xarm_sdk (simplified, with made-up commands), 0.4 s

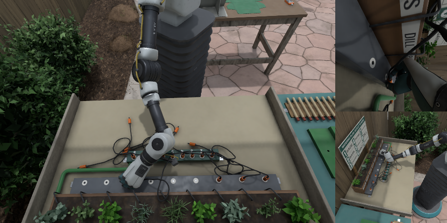R 300 -741 43, -57 -39 -73, 45 -88 13, 3, tips 15 33 125, 16 59 126, 7 44 69, -10 41 61, -21 40 55. Base. Camera 553 -738 758, -39 41 -83, 76 64 -4
arm.set_servo_cartesian([299.6, -740.9, 42.8, 170.0, 42.5, 20.1])
arm.set_gripper_position(28)
arm.move_thumb(14.7, 33.0, 124.6)
arm.move_index(15.6, 58.8, 125.9)
arm.move_middle(6.6, 43.7, 68.7)
arm.move_ring(-9.6, 40.7, 61.1)
arm.move_little(-21.3, 39.9, 55.2)
base.move(0.0, 0.0, 0.0)

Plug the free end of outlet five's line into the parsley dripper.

arm.set_servo_cartesian([297.0, -738.3, 59.5, 169.8, 42.4, 20.0])
arm.set_gripper_position(2)
arm.move_thumb(15.8, 40.6, 122.5)
arm.move_index(16.6, 51.3, 123.9)
arm.move_middle(6.6, 43.7, 66.1)
arm.move_ring(-9.6, 41.7, 59.6)
arm.move_little(-21.3, 39.9, 54.2)
